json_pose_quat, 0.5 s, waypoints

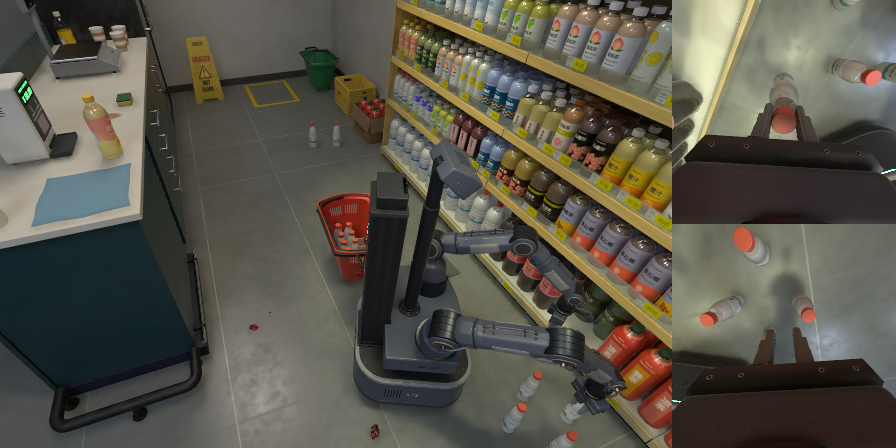R 560 -300 306, 0 0 -100, 26 -96 0, 25. L 589 36 300, 0 0 -100, -61 -79 0, 31. Base. Camera -254 -933 1664, -6 75 -66, 100 8 0
{"right": {"position": [0.560, -0.300, 0.306], "rotation": [0.000, -0.991, -0.133, -0.001], "gripper": 0.025}, "left": {"position": [0.589, 0.036, 0.300], "rotation": [0.001, -0.946, 0.323, -0.002], "gripper": 0.031}, "base": [0.000, 0.000, 0.000]}

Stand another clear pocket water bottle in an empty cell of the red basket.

{"right": {"position": [0.565, -0.357, 0.297], "gripper": 0.058}, "left": {"position": [0.589, 0.036, 0.301], "gripper": 0.022}}
